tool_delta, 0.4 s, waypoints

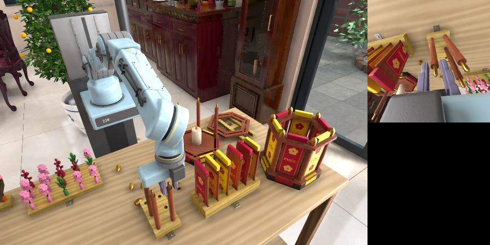R -46 449 375, 0 100 0, -87 0 -50, 21. Camera 615, -2 57 82, 100 4 0

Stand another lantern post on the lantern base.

R501503530
